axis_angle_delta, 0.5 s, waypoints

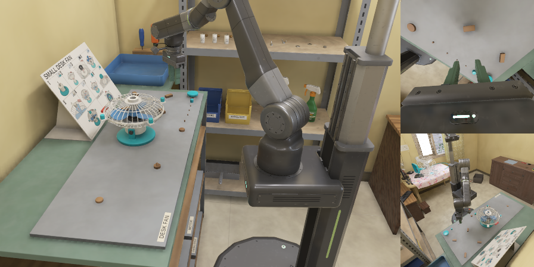R 438 -440 1005, 0 1 -100, 60 -80 0, 33. Base. Camera 338 989 1578, -1 -86 -51, -100 0 1

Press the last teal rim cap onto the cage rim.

position: -7.3 -7.9 -8.2; rotation: -0.94 0.32 -0.08 0.3
base: 0.0 0.0 0.0
